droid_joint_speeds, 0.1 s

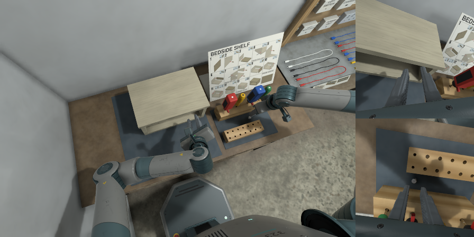R joints 62 71 -97 114 60 -59 53, 476 -426 937, 13 1 -99, 0 100 1, 26. L joints 43 13 -86 125 -6 -98 -71, 508 -78 1046, 75 -22 -63, 13 -88 46, 28. Torso joints 920. Base. Camera 269 78 1810, 33 -11 -94, -32 -95 0

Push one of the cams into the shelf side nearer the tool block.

[0.00, 0.00, 0.00, -0.01, 0.00, 0.00, -0.01, 0.79, 0.09, 0.09, -0.85, -0.25, -0.54, 0.58, -0.54, 0.78, 0.000, 0.000, 0.000, 0.00]
